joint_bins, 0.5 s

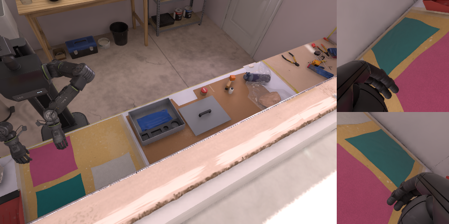R joints 121 30 -123 108 73 -54 83, 551 -76 114, -1 5 -100, 100 7 0, 36, tips 12 15 105, 18 63 106, 3 64 106, -11 64 102, -24 66 91. L joints 120 34 -121 110 71 -56 81, 550 94 114, 0 -5 -100, -100 6 0, 36, tips 12 -15 104, 18 -63 105, 3 -64 105, -11 -64 102, -23 -66 92. Torso joints 646. Base. Camera 1258 364 1248, -47 31 -83, 45 89 7

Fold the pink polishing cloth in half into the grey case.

129 132 127 148 114 121 148 108 128 128 128 128 128 128 128 127 128 128 127 128 128 127 128 129 134 126 148 116 122 144 110 128 128 128 128 128 128 128 128 128 128 129 128 128 129 128 128 128 128 128
